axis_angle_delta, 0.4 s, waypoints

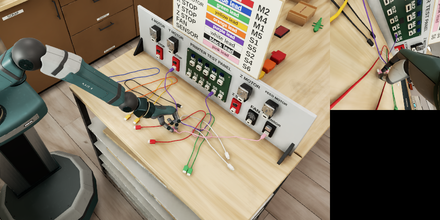R 541 526 17, 48 5 -87, 27 94 20, 0, tips 14 37 124, 16 57 126, 6 44 69. Base. Camera 1023 33 1009, -45 42 -78, 69 73 -1

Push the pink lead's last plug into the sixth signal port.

position: 0.1 0.0 -0.5; rotation: -0.03 0.84 -0.55 18.0; thumb: 0.2 0.4 -0.1; index: 0.1 -0.6 -0.2; middle: 0.0 0.0 -0.2
base: 0.0 0.0 0.0
